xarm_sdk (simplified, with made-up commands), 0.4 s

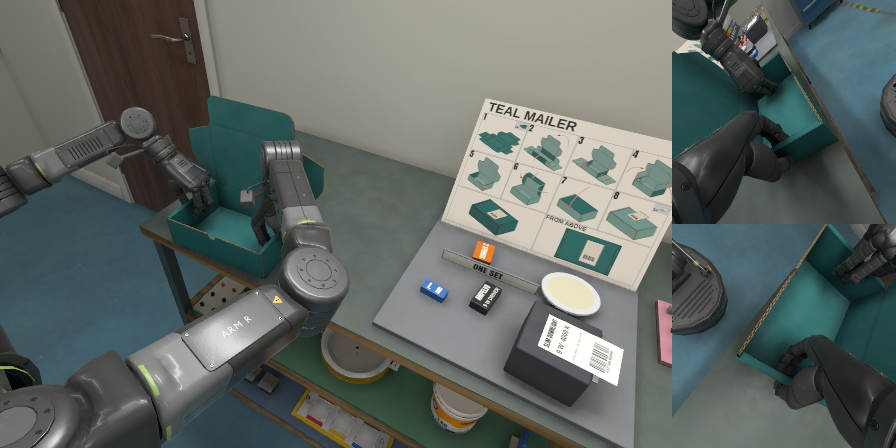R 580 -117 823, -4 -46 -89, 5 88 -47, 12, tips 15 35 122, 24 62 125, 6 63 124, -10 43 56, -22 41 51. L 583 123 843, 3 0 -100, -6 100 -1, 4, tips 15 -37 124, 24 -55 124, 6 -56 123, -11 -43 55, -22 -42 51. Base. Camera 43 -483 1441, 70 31 -65, 43 -90 3
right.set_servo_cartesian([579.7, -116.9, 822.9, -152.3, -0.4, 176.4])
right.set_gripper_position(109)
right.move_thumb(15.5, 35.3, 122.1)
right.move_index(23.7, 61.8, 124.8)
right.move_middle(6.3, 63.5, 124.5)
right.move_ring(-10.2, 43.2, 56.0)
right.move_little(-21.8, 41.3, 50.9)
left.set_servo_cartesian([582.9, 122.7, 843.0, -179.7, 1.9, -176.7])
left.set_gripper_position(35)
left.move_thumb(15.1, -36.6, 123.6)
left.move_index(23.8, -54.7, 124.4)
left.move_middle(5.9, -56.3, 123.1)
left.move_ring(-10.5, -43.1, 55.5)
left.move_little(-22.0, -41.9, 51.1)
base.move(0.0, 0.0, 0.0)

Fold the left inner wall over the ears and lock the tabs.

right.set_servo_cartesian([579.5, -119.5, 817.7, -151.4, -0.8, 176.3])
right.set_gripper_position(0)
right.move_thumb(16.5, 42.3, 120.1)
right.move_index(23.2, 56.7, 123.7)
right.move_middle(6.3, 57.5, 122.5)
right.move_ring(-10.3, 43.3, 55.9)
right.move_little(-21.4, 41.5, 51.3)
left.set_servo_cartesian([582.4, 119.8, 840.8, -179.7, 1.6, -176.7])
left.set_gripper_position(0)
left.move_thumb(18.9, -64.6, 110.7)
left.move_index(21.4, -43.9, 119.8)
left.move_middle(5.4, -47.5, 118.4)
left.move_ring(-10.7, -42.9, 55.4)
left.move_little(-21.5, -41.9, 51.0)
base.move(9.5, -108.2, 7.0)
